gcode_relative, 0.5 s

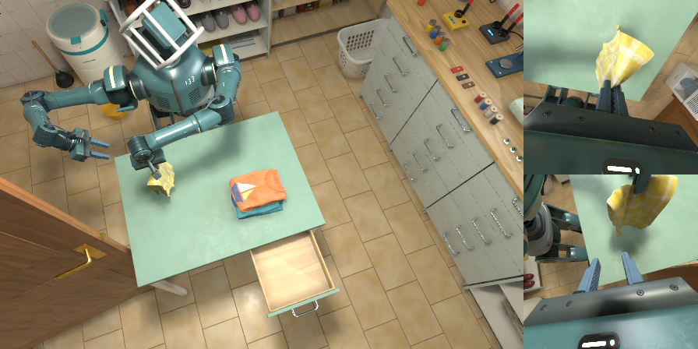R 292 -308 1051, 2 61 -79, 100 -2 1, 39. L 383 -145 1014, -15 -2 -99, 7 -100 1, 3. Base. Camera 1015 108 2184, -39 10 -92, 26 97 0

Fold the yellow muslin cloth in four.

T2 G91 G1 X-2.9 Y32.1 Z-32.6 A-3.5 B0.0 C0.0 S1.8
